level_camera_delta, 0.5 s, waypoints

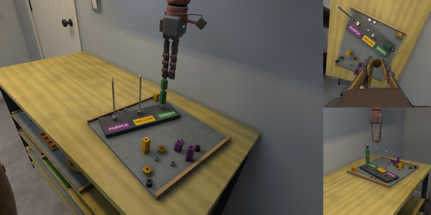R 52 259 638, 0 100 0, 37 0 93, 26. Base. Camera 496, 4 54 84, 100 -8 0

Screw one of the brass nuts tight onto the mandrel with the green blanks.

R486498567501491501495 B500500500
